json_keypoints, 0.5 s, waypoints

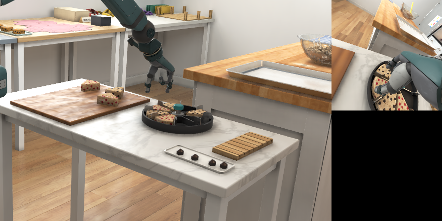R 684 -315 96, 5 16 -99, 75 -66 -7, 43, tips 15 7 125, 15 86 126, 6 43 74. Base. Camera -882 -834 534, 91 28 -30, 32 -94 8
{"arm": {"points": [678.4, -334.6, 213.9, 660.4, -294.6, 97.9, 707.4, -335.9, 93.3], "thumb": [14.9, 7.1, 124.7], "index": [15.1, 86.2, 125.7], "middle": [6.1, 43.5, 74.0]}, "base": [0.0, 0.0, 0.000]}

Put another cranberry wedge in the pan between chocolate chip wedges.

{"arm": {"points": [688.9, -201.5, 220.6, 653.5, -169.9, 106.6, 704.0, -196.4, 98.2], "thumb": [15.0, 11.2, 124.7], "index": [15.2, 80.5, 125.7], "middle": [6.1, 43.5, 72.1]}}
